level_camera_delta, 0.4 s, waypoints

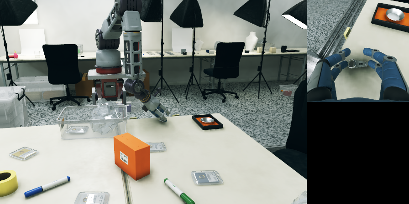R 52 473 1271, 57 73 38, 54 0 -84, 29, tips 18 -25 145, 18 20 144, -18 34 147, -18 -35 147. Camera 512, 0 30 95, 100 0 0

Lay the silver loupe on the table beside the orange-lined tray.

R500469500500500500516t500494501i500511503m500493499r500508500
